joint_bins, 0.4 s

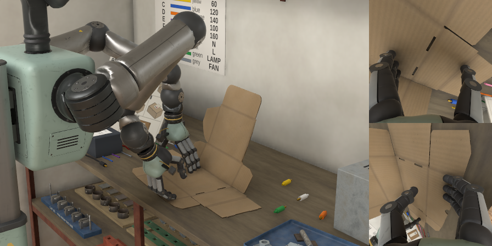R joints 115 -6 -133 140 -69 -40 53, 411 -85 888, 60 2 -80, -80 0 -60, 53, tips 0 -36 145, 23 34 147, 0 34 147, -23 35 147. L joints 101 19 -116 91 -67 7 87, 556 100 867, 5 1 -100, -27 96 0, 126, tips 0 75 145, 23 -77 146, 0 -75 146, -23 -75 146. Torso joints 714. Base. Camera -589 -1405 1591, 59 75 -30, 78 -62 -1

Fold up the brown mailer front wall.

134 129 133 133 126 133 131 121 128 128 128 128 129 128 128 128 128 128 128 128 131 129 130 131 125 130 129 253 128 129 128 128 130 128 128 129 129 128 128 128 128 128 128 128
